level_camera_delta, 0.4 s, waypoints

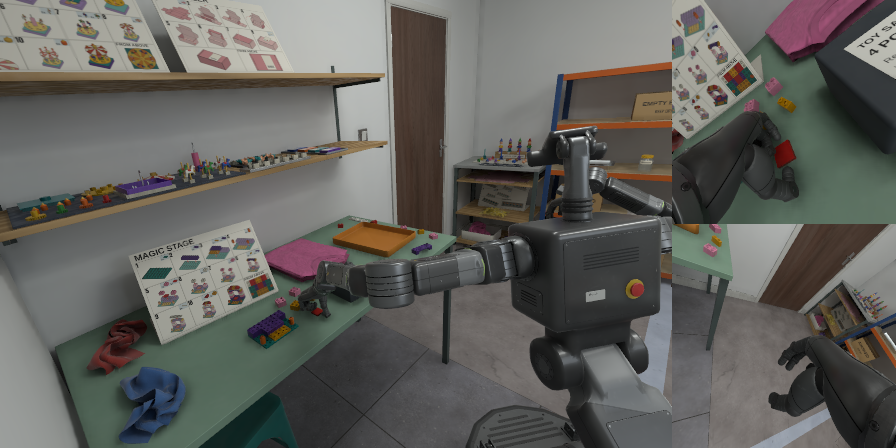R 830 514 1195, 0 100 0, -14 0 99, 44, tips 15 17 125, 24 76 125, 6 76 125, -10 40 66, -21 39 60. L -125 651 925, 0 100 0, 74 0 -67, 28, tips 16 -17 106, 16 -76 107, 7 -43 74, -10 -40 66, -21 -39 59. Base. Camera 648, -3 34 94, 100 9 0

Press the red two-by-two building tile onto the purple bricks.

R499500500500500500499t500500500i500500500m500500500r500500500l500500500 L500500500500500500494t501496500i500505501m500500500r500500500l500500500 B500500500
